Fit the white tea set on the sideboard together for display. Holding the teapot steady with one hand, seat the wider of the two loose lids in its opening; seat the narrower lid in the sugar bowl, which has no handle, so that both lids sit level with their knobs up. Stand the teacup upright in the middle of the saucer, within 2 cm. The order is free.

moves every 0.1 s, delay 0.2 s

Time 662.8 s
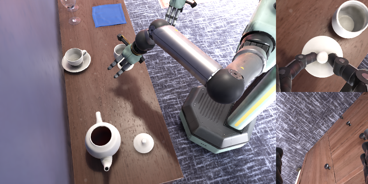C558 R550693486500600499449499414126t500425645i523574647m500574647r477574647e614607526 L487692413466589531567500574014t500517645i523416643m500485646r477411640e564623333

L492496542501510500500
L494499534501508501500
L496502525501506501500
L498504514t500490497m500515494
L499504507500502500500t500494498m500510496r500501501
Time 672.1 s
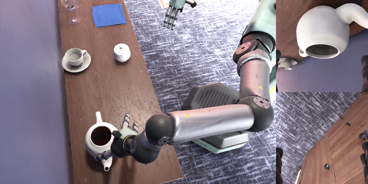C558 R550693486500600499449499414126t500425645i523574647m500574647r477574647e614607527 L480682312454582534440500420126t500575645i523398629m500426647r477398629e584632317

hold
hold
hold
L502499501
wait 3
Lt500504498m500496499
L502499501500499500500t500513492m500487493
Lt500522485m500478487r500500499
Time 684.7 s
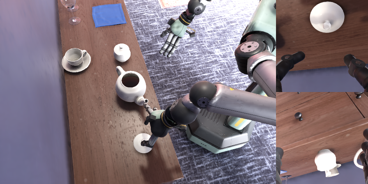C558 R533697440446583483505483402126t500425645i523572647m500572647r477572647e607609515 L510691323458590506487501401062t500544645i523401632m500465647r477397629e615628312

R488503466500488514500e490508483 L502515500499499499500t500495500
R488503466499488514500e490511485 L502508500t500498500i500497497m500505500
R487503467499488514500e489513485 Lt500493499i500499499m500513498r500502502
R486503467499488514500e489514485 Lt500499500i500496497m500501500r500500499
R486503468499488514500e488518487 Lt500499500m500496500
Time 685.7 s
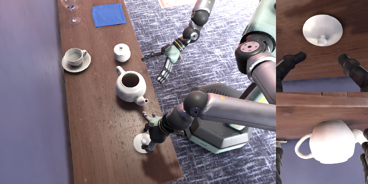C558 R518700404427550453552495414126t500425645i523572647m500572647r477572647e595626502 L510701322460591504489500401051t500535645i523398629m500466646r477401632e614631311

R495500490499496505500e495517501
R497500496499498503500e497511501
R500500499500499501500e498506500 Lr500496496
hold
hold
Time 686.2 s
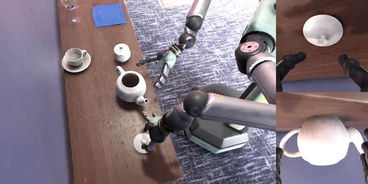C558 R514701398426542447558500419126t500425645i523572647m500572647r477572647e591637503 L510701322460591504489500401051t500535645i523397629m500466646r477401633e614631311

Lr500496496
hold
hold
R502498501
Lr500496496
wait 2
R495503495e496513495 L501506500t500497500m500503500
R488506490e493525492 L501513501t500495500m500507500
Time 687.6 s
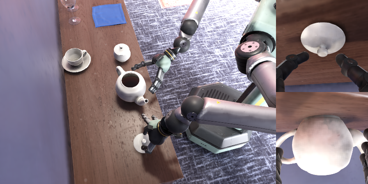C558 R507703392426543447558500419126t500425645i523572647m500572647r477572647e588647499 L510709323460591504489500401042t500531645i523397629m500472646r477400632e613633310

Lt500491498i500503503m500512497r500501501
Lt500499500i500501500m500501500r500499499
L501499500500499500500t500494499i500502502m500508498r500501500
Lt500502501i500499499m500495502r500498498
Lt500501501i500496497
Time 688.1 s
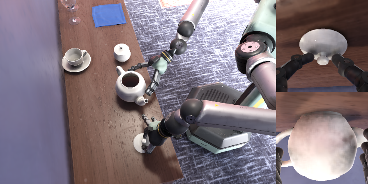C558 R504703390426542447558500419126t500425645i523572647m500572647r477572647e588652497 L510712323460591504489500401025t500524644i523398630m500481645r477399631e613634309

Rt500502500i500499500m500499500r500499500 Lt500500501i500497497m500498502
Rt500505500i500495500m500495500r500495500 Lt500496500m500504500r500497497
Lm500505500
Rt500504500i500496500m500496500r500496500 Lt500495500m500505500
R501499500t500504500i500496500m500496500r500496500 Lt500496500m500505500
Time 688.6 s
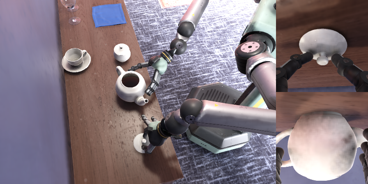C558 R504703390426542447558500419126t500428645i523571647m500571647r477571647e588652497 L510712323460591504490500401027t500524645i523398629m500479647r477400631e613634310

Ri500496500m500496500r500496500 Lt500496500m500505500
Rt500503500i500496500m500496500r500496500 Lt500501500m500506500
Rt500503499i500497499m500497499r500497499 L501499500t500501500m500506500
Ri500497499m500497499r500496499 Lm500507499
Rt500503500i500496500m500496500r500496500 Lm500508499
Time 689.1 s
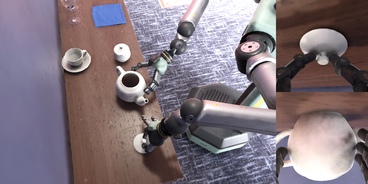C558 R504703390426542447558500419112t500434645i523563647m500563647r477563647e588652497 L510712323460591504490500401019t500520645i523397629m500483648r477401632e613634310

Rt500503500i500495500m500495500r500500501 Lm500508499
Rt500504500i500495500m500494500r500501500 Lm500508499
Rt500504500i500495500m500499500 Lm500508499
Rt500499500i500495500 Lm500509499
Ri500495500 Lt500496499i500501501m500508497r500497497
Ri500495500 Lt500492497i500505504m500512494r500499499
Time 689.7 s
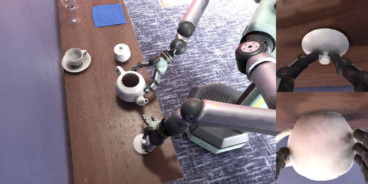C558 R504703390426542447558500419104t500437645i523556646m500559646r477562647e588652497 L510711323460591504490500401017t500523645i523397629m500488648r477401632e613634310

Ri500495500m500499500 Lt500489496i500506505m500516491r500503502
Ri500495500 Li500506505m500515493r500505504
Ri500495500 Li500506505r500506504
Rt500503500i500499500m500498500r500499500 Lt500490497i500506505r500504503
Rt500507501i500498500m500496501r500497501 Li500507505
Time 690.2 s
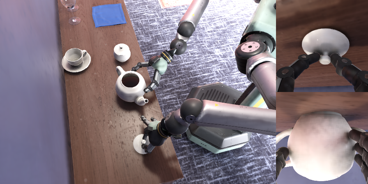C558 R504703390426542447558500419107t500436645i523550646m500560646r477562646e588652497 L510711323460591504490500401015t500522645i523402633m500490647r477406636e613634310

Rt500509501i500498500r500496501 Li500507504
Ri500497500m500495501 Li500507504
Ri500496501m500494501r500495501 L501499500i500507504r500501500
L501497500i500507504
R501499500 L501490500i500507504m500514494
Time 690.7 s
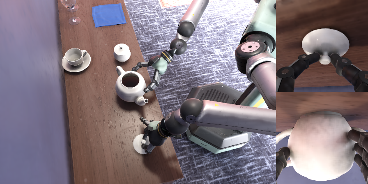C558 R504703390426542447558500419104t500438645i523549646m500560646r477561647e588652497 L510711323460591504490500401015t500522645i523411640m500490647r477411640e613634310

Ri500496500 L501481501t500493498m500510496r500504502
L501471502t500495499i500501500m500507498
L501464504i500497498r500503501
L500456508i500495497m500509497
L499452513t500493498i500497498m500511496r500501500
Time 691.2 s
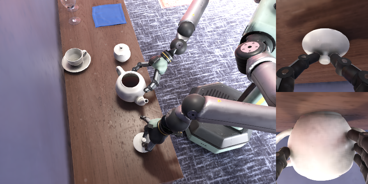C558 R504703390426542447558500419103t500438645i523548647m500559646r477561647e588652497 L510704323460591504490500401015t500522645i523420644m500489647r477414642e613632310

L498453518i500501500m500512495r500502501e493477510
L496455522t500491497i500503502m500513494r500504502e493471514
L495458528500501500500i500504502m500514494r500504502e489474514
L494461533t500490497r500504502e487477514
L493465537i500503501e489472519
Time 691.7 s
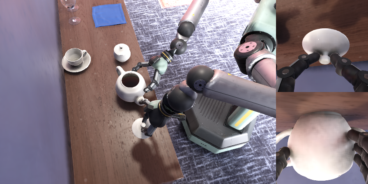C558 R504703390426542447558500419103t500438645i523548647m500559646r477561647e588652497 L509680330460591504490500400015t500522645i523418643m500489647r477417643e611621315

L492470540i500502501r500502501e488472521
L491476543e484479518
L491481546e480484516
L491489547e479487515
L490495547e478489516
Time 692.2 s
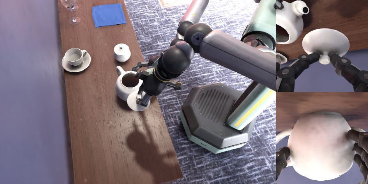C558 R504703390426542447558500419103t500439645i523548647m500559646r477561647e588652497 L504663350460591504490499401014t500521645i523422645m500489647r477421644e604607325

L490505548e472496513
L491513545e471501510
L493522537e474504507
L495528528e479506504
L497529518501501501500
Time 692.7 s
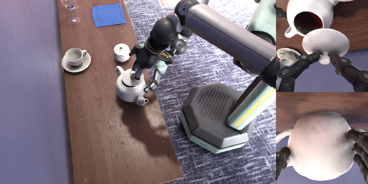C558 R504703390426542447558500419102t500439645i523548647m500559646r477561647e588652497 L498664375460592503490499401014t500521645i523422645m500489647r477421645e590602333

L499524509
L500517503
L501511501
L502505501
hold
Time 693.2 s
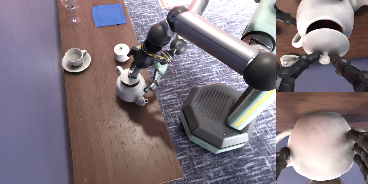C558 R504703390426542447558500419102t500439645i523548647m500559646r477561647e588652497 L495677384459591504489500401014t500521645i523422645m500489647r477421645e582606334

hold
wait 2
L501499500
L500499500
hold
hold
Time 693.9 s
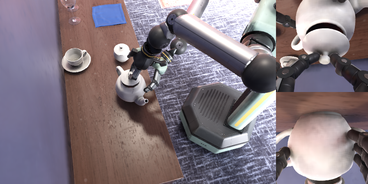C558 R504703390426542447558500419102t500439645i523548647m500559646r477561647e588652497 L495679384459591505489500401014t500521645i523422645m500489647r477421645e582607333

hold
L501500500
L501502500501500500500
L501504500502500500500
L501505501503500500500
L502505501
L502504500
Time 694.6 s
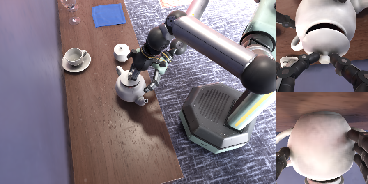C558 R504703390426542447558500419102t500439645i523548647m500559646r477561647e588652497 L495680384459591506489502401014t500521645i523422645m500489647r477421645e582608332

L501504500
L501504500
L501503500
L501502500
L502502500
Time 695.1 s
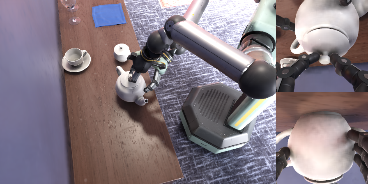C558 R504703390426542447558500419102t500439645i523548647m500559646r477561647e588652497 L495683384459591508489503401014t500521645i523422645m500489647r477421645e581610331

L502501500
R501499500 L501499500
hold
hold
Lt500490496m500513495
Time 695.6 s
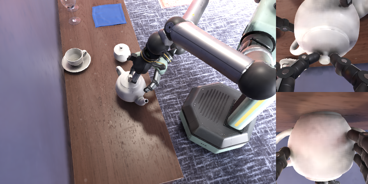C558 R504703390426542447558500419102t500439645i523548647m500559647r477561647e588652497 L495684384459591508489503401014t500521645i523422645m500489647r477421645e581611330

hold
hold
Lt500494498m500509497
L502498500t500499500m500502499
L502497500t500501500m500499500
hold
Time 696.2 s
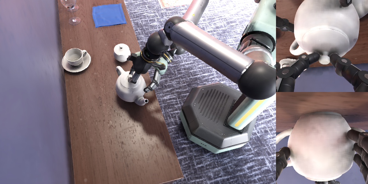C558 R504703390426542447558500419102t500439645i523547647m500559647r477561647e588652497 L495684384459591508489503401015t500521645i523422645m500489648r477421645e581611330

L501497501t500501500
L501496501t500501500m500500499
L501492500t500504500m500497499
Rt500507501i500497500r500497500 L502486500t500508500i500490495m500490499r500490495
L504478499500503503500t500510500i500484491m500483499r500484491
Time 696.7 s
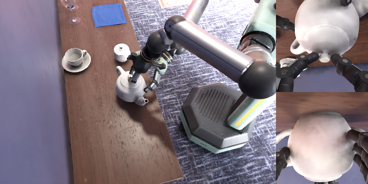C558 R504703390426542447558500419102t500439645i523547647m500559647r477560647e588652497 L495683384459591508489503401018t500523645i523422645m500487648r477421645e581610331

L507474497500506506500t500511500i500481489r500484490
L510476495500506507500t500512500i500486490m500487500r500486490
L511482495500505506500t500512500i500490492m500489500r500490492
L509487496500504504500t500511500i500494495m500490500
L506491497500503502500r500496497
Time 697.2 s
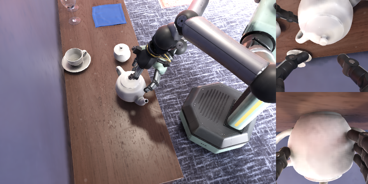C558 R504703390426542447558500419102t500439645i523547647m500559647r477560646e588652497 L497673383454588510482502402046t500534645i523404635m500471647r477405635e588610328

Lt500503500i500498498
hold
Lt500498500
L502499500t500497500
hold
hold
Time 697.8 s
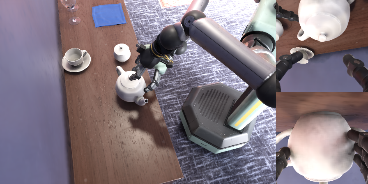C558 R504703390426542447558500419102t500439645i523547647m500559647r477560646e588652497 L499669382451586513478502402065t500544645i523398629m500461647r477398629e592611325

Lt500508501m500490501
Lt500530498m500470499r500500499
Lt500550488m500452491
Lt500552480m500453486
Lm500466484
Lt500522486m500479487
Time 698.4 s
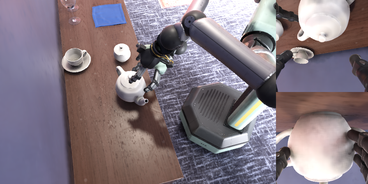C558 R504703390426542447558500419102t500439645i523547647m500559647r477560646e588652497 L500669382451586513478502402111t500564645i523398629m500435647r477399630e592612325

Lt500510492m500489492
Lt500505495
Lt500504495
Lt500503497
Rt500506501i500498500m500497500 Lt500501499i500501500m500501500r500502501
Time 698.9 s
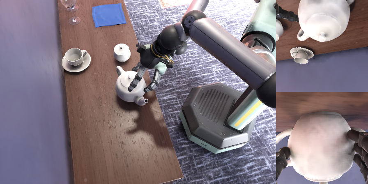C558 R504703390426542447558500419102t500439645i523547647m500559647r477560646e588652497 L500669382451586513478502402126t500600628i523398629m500399629r477398629e592611325

Rt500502500i500499500m500499500r500499500 Lt500496504i500506503m500505503r500506504
R501498500t500499500i500501500m500501500r500501500 Lt500492507i500509505m500509505r500509505
R501497500 Lt500489509i500511506m500506503r500506503
R502497501t500499500i500501500m500501500r500501500 Lt500496504i500506503m500506503r500505503
R507499505t500499500i500502500m500501500r500501500 Lt500497503i500505503m500505503r500505503
R515500510t500497500i500503500m500503500r500503500 Lt500497503i500502502r500504503
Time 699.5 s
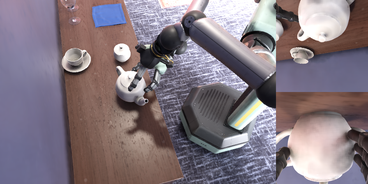C558 R504703390426543447558500419105t500438645i523548647m500560646r477561646e588652497 L499669382451586513478502402126t500596630i523406634m500406634r477406634e592612325

R522497516t500495500i500509500m500506500r500506500 L502504501500501501500t500498501i500500501m500501501r500501501
R529492519t500493500i500515500m500509500r500509500 L502512500500501502500t500499501r500500501
R533486523t500492501i500519500m500511500r500508501e507486530 L502520499500501502500t500499501i500501500
R536482525t500492500i500517499r500507500e509483531 L502527500500502502500t500496503i500503501m500501501r500502501
R536479525e511483531 L501533501500502503500t500498501i500501500
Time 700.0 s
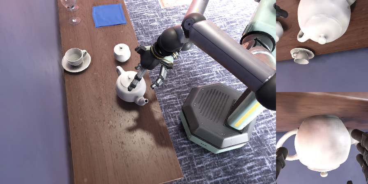C558 R513701397426542447558500419115t500433645i523556647m500566646r477567646e589650507 L500672382450586513477502403126t500592634i523410636m500410636r477410636e592614323

R533479523i500504500e511485527 L499537501500502503500r500501500
R527482519m500499500e510487521 L497536501500503503500i500499500
R521486514r500499500 L495533502500503503500
R515489510 L494527502
R510492507 L494521503500501502500
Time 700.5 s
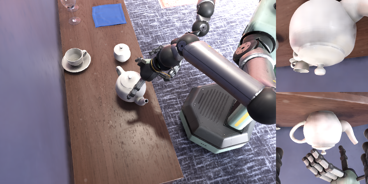C558 R530691409426542447558500419126t500425645i523573646m500574646r477574646e594641522 L499690382447583516473501404126t500590635i523411637m500411637r477411637e589624318

R506496503 L495513503
R503498501 L497508502500501501500
L499503500
hold
L501498500
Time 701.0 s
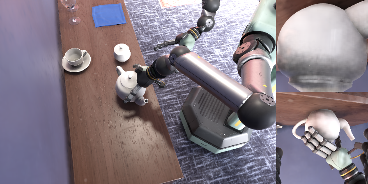C558 R534688412426542447558500419126t500425645i523573647m500573646r477573646e596639526 L495701383445582517470500405126t500590635i523411637m500411637r477411637e585629317

hold
Lt500501500i500502501m500501501r500501501
Lt500497502i500505503m500505503r500504503
Lt500497503i500505504m500505504
Lt500495503i500504503m500505503r500505503
Lt500496503i500504503m500504503r500505503
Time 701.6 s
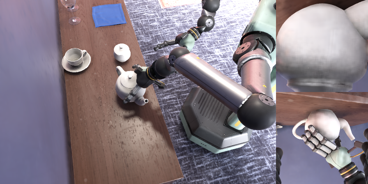C558 R534688412426542447558500419126t500425645i523573647m500573646r477573646e596639526 L495701383445582517470500405126t500590636i523413638m500413638r477413638e585630317

Lt500495503i500505503m500505503r500504503
Li500505503m500504503r500504503
Lt500496503i500505503m500505503r500504503
Li500504503m500505503r500505503
Lt500496503i500504503m500505503r500506503
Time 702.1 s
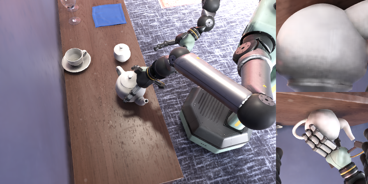C558 R534688412426542447558500419126t500425645i523573647m500573646r477573646e596639526 L495701383445582517470500405126t500585639i523419643m500419642r477418642e585630317

Lt500495503i500505503m500505503r500506503
Lt500494503i500507502m500505502r500505502
Lt500494503i500508501r500504501
Li500502500m500501500r500505500
Lt500496501i500499500r500505500
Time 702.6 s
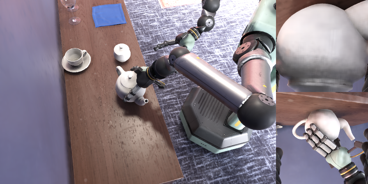C558 R534688412426542447558500419126t500425645i523573647m500573646r477573646e596639526 L495701383445582517470500405126t500579643i523426646m500425646r477426646e585630317

Lt500501499r500505500
Lm500499500r500505500
R501499501 Lt500497502m500502501r500503501
Lt500488505i500506502m500506502r500507502
Lt500479507i500510504m500510504r500511503
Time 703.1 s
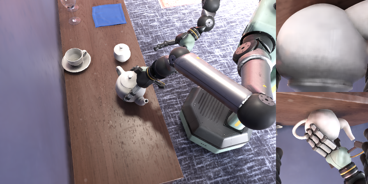C558 R534688412426542447558500419126t500425645i523573647m500573646r477573646e596639526 L495701383445582517470500405126t500577644i523424646m500425646r477432646e585630317

Lt500478507i500512504m500512504r500513503
L499498496t500478505i500512504m500513504r500515502
L497497490500501500500t500479505
L494496483500502501500i500513504m500514504r500515503
L492495479500503501500
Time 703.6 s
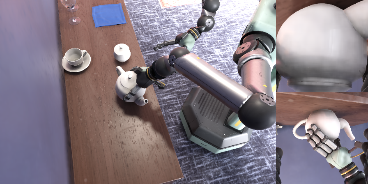C558 R534688413426542447558500419126t500425645i523573647m500573646r477573646e596639526 L495701382445582517470500405126t500573646i523425646m500426646r477432646e585629317

L490494473500504501500
L489495471500505501500
L488495469500505501500
L489495470500504501500
L489495469500504500500
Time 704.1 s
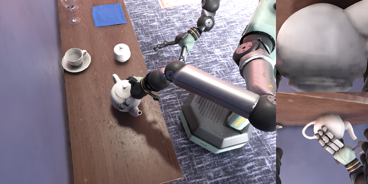C558 R534688412426542447558500419126t500425645i523573647m500573646r477573646e596639526 L489701369447582521463500407126t500573646i523426646m500426646r477433647e591628316

L489495469500504500500
L489495469500504501500
L489496469500504501500
L489496469500504501500
L489496471499504500500
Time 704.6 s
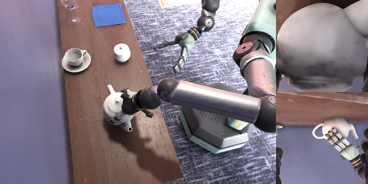C558 R534688412426542447558500419126t500425645i523573647m500573646r477573646e596639526 L483700353449582526455500411126t500573646i523426646m500427646r477433647e593628315

L490494469499504500500
L490494470500504501500
L490495469500504501500
L489496470499504501500
L490496472499504500500
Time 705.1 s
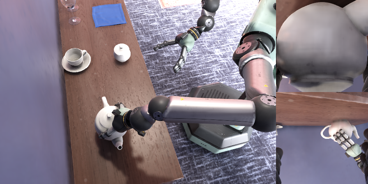C558 R534688412426542447558500419126t500425645i523573647m500573646r477573646e596639526 L476700336451581530448500415126t500572646i523426646m500427647r477434647e590629316

L491496474499503500500
L493497479500503501500
L495497483500502501500
L497498488500501500500t500482505i500513504m500513504
L499498492
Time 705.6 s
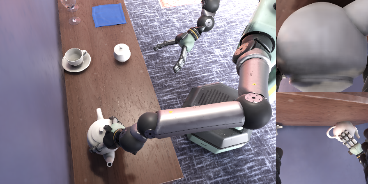C558 R534688412426542447558500419126t500425645i523573647m500573646r477573646e596639526 L470700322453581534442500419126t500572646i523426646m500427647r477434647e582630318

L501498496
L502498498499500500500
hold
L502498500500500500500
L502498500
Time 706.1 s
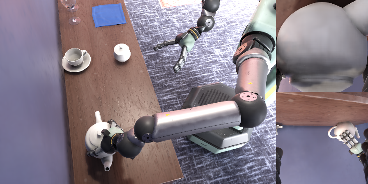C558 R534688412426542447558500419126t500425645i523573647m500573646r477573646e596639526 L469700319453582533441499419126t500572646i523426646m500427647r477434647e579631319

L502500500t500485504i500510503m500510503r500511502
Lt500495502i500504502m500504502r500504501
L502499500t500501500i500499500m500499500r500499500
L502498500
Lt500501500r500499500
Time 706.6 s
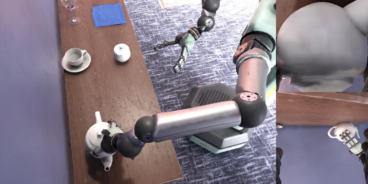C558 R534688412426542447558500419126t500425645i523573647m500573646r477573646e596639526 L469700319453582534441499419126t500573646i523426646m500427647r477434647e579631319

L502498500i500500499m500499500
Lt500503499i500498499m500498499r500498501
L502498500t500506497i500494496m500494496r500492499
L502497500t500510495i500490494m500491495r500486495
L505491498t500512492i500490493m500489493r500485492
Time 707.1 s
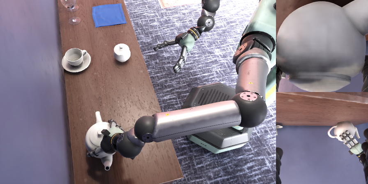C558 R534688412426542447558500419126t500425645i523573647m500573646r477573646e596639526 L469700319453582534441500419126t500575645i523423645m500424646r477430647e579631319

L510485496t500512491i500491493m500489492r500487491
L515477494t500509494i500495496m500494495
L519471492i500498498
L524464491
L528461491
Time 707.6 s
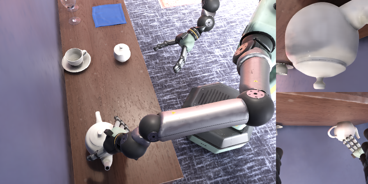C558 R534688412426542447558500419126t500425645i523573647m500573646r477573646e596639526 L473692317453582534441499419126t500589636i523411637m500412637r477413638e582627319

L528461494500501500500
L527463495
L523470497
L518477498
L513483499
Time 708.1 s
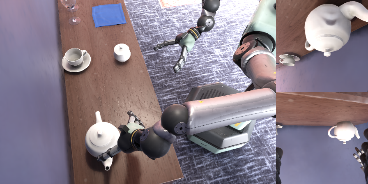C558 R534688413426542447558500419126t500425645i523573647m500573646r477573646e596639526 L487673313453582534441499419126t500591635i523411637m500411637r477411637e595617320

L509489500
L505494501
L503497501
hold
hold
